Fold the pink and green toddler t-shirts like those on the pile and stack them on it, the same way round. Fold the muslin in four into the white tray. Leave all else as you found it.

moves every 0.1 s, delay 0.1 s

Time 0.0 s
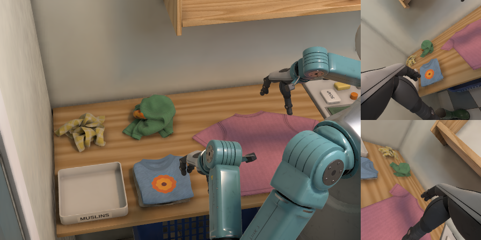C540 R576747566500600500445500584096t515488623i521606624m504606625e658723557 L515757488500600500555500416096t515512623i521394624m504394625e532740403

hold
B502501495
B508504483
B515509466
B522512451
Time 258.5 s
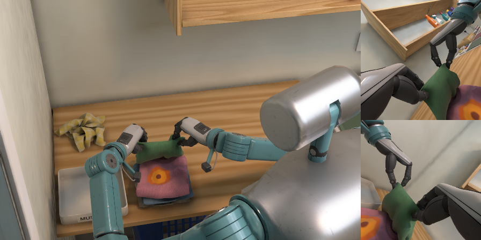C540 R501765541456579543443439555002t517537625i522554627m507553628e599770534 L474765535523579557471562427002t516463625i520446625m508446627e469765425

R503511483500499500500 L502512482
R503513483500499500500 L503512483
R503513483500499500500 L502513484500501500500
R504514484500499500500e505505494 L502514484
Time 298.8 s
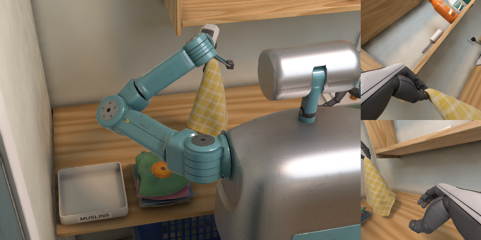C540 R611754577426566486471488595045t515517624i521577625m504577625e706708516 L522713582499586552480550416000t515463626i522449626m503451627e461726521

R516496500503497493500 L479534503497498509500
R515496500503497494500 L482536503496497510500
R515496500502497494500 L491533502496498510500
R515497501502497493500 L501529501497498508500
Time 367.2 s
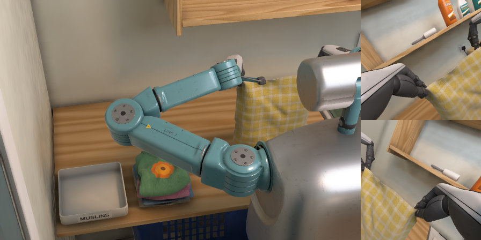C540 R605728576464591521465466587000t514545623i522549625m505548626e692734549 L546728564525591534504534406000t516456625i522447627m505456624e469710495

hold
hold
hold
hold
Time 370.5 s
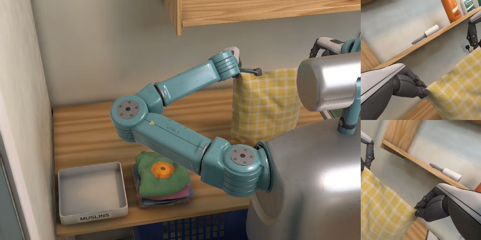C540 R603728589465591522465465587000t514546623i522549625m505550627e689735550 L544728577523591535503535406000t516456625i522447627m505456624e472711500

R497503529502501499500 L497503529501499501500
R497503525 L497504525e507500510
R498504520502501500500 L498504520502500501500
R498505515 L498504515502499502500
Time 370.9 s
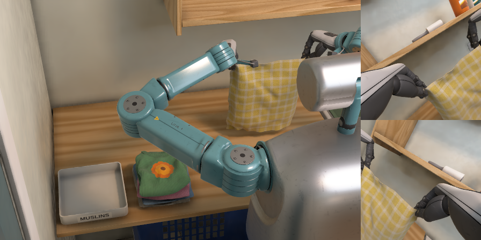C540 R602729601466591524465464587000t514546623i522549625m505550627e686735551 L543730589522591535503536407000t516456625i522447627m505456624e475712505

R499506509501500499500 L499506509
R499508505501500499500 L499508505
R500516501500500499500 L500516501500500501500
R500524498498500499500e506508494 L501524498498500501500
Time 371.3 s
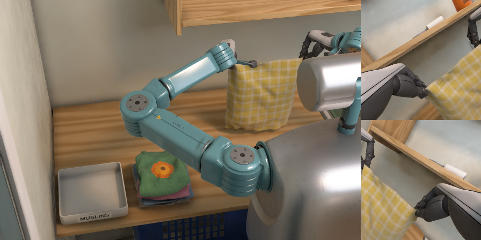C540 R601733605467591526465463586000t514546623i522549625m505550627e685737552 L542733592520591537503537407000t516456625i522447627m505456624e477713507

R501526497497501499500 L501526496497500500500
R502524494496501498500 L501524494496500500500
R502520488495500498500 L502520488494500500500
R503517482494500498500 L504516483493500500500
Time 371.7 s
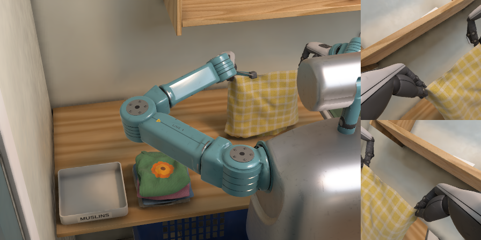C540 R602743603469593521465468588000t514546623i522549625m505550627e686740549 L543744590519593532503532405000t516456625i522447627m505456624e476717507

R505514478493500497500 L505514478493500500500
R505514476493500497500 L505514476493500500500e496499495
R504514477494500497500 L504515477493500499500
R504515479494500498500 L504515479493500500500
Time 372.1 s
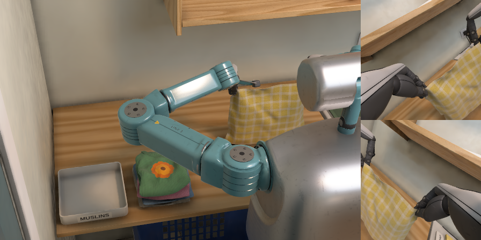C540 R604750593473595512464478591000t514546623i523549625m505550627e689742547 L545750580520595522503522403000t516456625i522447627m505456624e475718505

R504517481494500498500 L504516481494500500500
R504517481495500498500t506529484m500485491 L505517481494500500500
R503517481495500498500 L504518481494500500500
R503517482495500498500m500485491 L504517482494501500500
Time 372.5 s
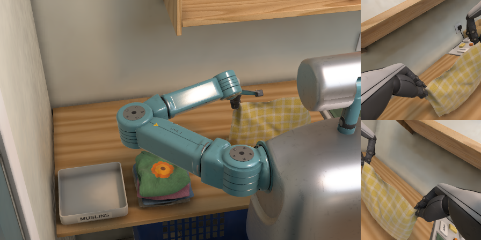C540 R606757584476597505463486592000t514546623i522549625m505551627e691744545 L547757572520597514504514401000t516456625i522447627m505456624e474720504

R504518482494500498500 L504518482494500500500
R504518482495499498500 L504518482495500500500
R504518481495499498500 L504518482495500500500
R503517482496500498500 L504518482495500499500e498504497
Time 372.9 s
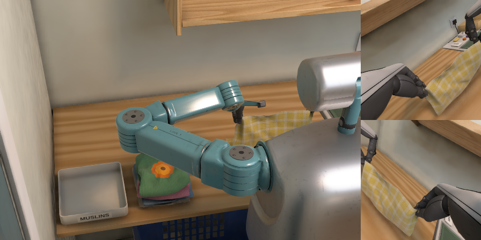C540 R607765576478598498462494592000t513546623i522549625m505551627e694747542 L548765564520598507503506400000t516456625i522447627m505456624e474722502

R503518482496500498500 L503518482495500500500
R503518482496500498500 L503517482496500500500
R503516484496500498500e506502495 L504516483496500500500
R503515486496500499500 L504515485496500500500
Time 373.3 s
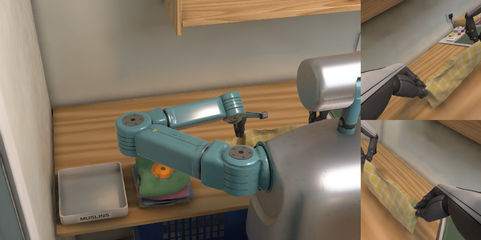C540 R609772568481598492462500593000t513546623i522549625m505551627e696750539 L550772556521598500504499400000t516456625i522447627m505456624e473725501

R503512489497500499500 L503512489497500500500
R502510491497500499500 L502510491498500500500
R501506493 L501507494498500500500
R500504496 L500504497
